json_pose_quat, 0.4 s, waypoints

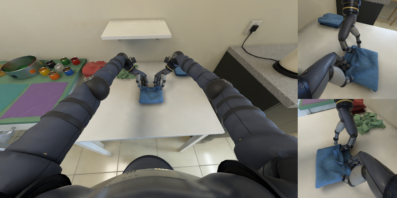R 605 -109 41, -61 11 -79, 57 74 -34, 26, tips 15 26 124, 21 67 125, 4 67 125, -12 67 122, -28 69 109. L 612 3 43, -62 -11 -78, -50 82 28, 26, tips 15 -27 125, 21 -67 125, 4 -67 125, -13 -67 122, -28 -70 109. Base. Camera 124 -5 551, 60 -4 -80, -7 -100 0
{"right": {"position": [0.605, -0.109, 0.041], "rotation": [0.320, -0.352, -0.877, 0.068], "gripper": 0.026, "thumb": [0.015, 0.026, 0.124], "index": [0.021, 0.067, 0.125], "middle": [0.004, 0.067, 0.125], "ring": [-0.012, 0.067, 0.122], "little": [-0.028, 0.069, 0.109]}, "left": {"position": [0.612, 0.003, 0.043], "rotation": [0.330, 0.298, -0.895, -0.047], "gripper": 0.026, "thumb": [0.015, -0.027, 0.125], "index": [0.021, -0.067, 0.125], "middle": [0.004, -0.067, 0.125], "ring": [-0.013, -0.067, 0.122], "little": [-0.028, -0.070, 0.109]}, "base": [0.000, 0.000, 0.000]}

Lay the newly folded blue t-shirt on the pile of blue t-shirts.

{"right": {"position": [0.625, -0.144, 0.067], "rotation": [0.136, -0.363, -0.922, -0.020], "gripper": 0.038, "thumb": [0.015, 0.020, 0.124], "index": [0.021, 0.073, 0.125], "middle": [0.004, 0.073, 0.125], "ring": [-0.012, 0.074, 0.122], "little": [-0.028, 0.075, 0.109]}, "left": {"position": [0.637, 0.035, 0.067], "rotation": [0.147, 0.304, -0.941, 0.032], "gripper": 0.038, "thumb": [0.015, -0.021, 0.125], "index": [0.021, -0.073, 0.125], "middle": [0.004, -0.073, 0.125], "ring": [-0.013, -0.073, 0.122], "little": [-0.028, -0.076, 0.109]}, "base": [0.000, 0.000, -0.001]}
